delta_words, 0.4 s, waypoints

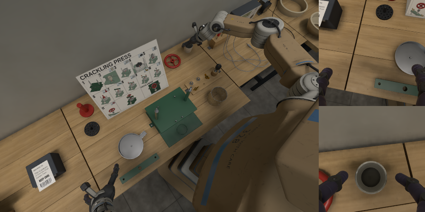R 210 787 719, -20 87 46, 91 0 41, 78, tips 0 -47 146, 0 47 147. L -215 651 -81, -36 87 35, 70 0 72, 126, tips 0 75 146, 0 -74 147. Base. Camera 855, 1 94 34, 100 -1 0

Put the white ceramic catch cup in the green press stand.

R left 1 down 22 tipaway 0 open 1t500499500i500500500 L right 0t500500500 B500500500
